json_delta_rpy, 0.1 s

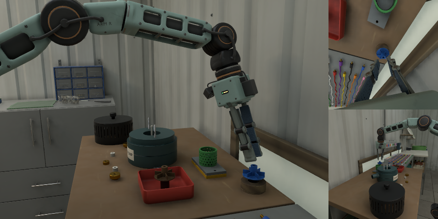R 755 -81 100, 21 -27 -94, 78 63 0, 28. Camera 409 -653 326, 22 96 -19, 97 -23 -2

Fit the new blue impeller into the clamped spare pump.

{}
